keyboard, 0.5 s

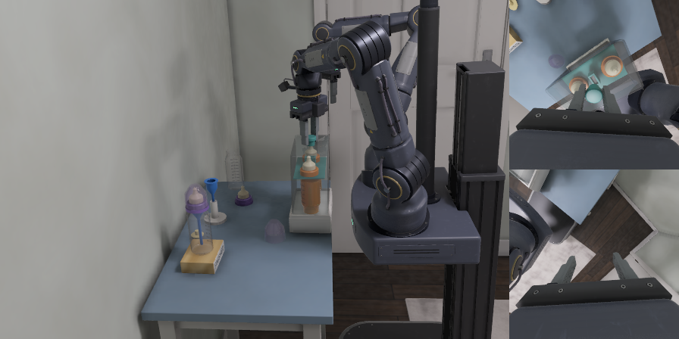R 210 491 1812, 0 100 0, -61 0 79, 70. L 123 513 1456, -1 100 1, 72 0 69, 31. Base. Camera 1571, -3 38 92, 100 7 0

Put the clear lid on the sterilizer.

L> a3 f3 w4 k1 l1 x31
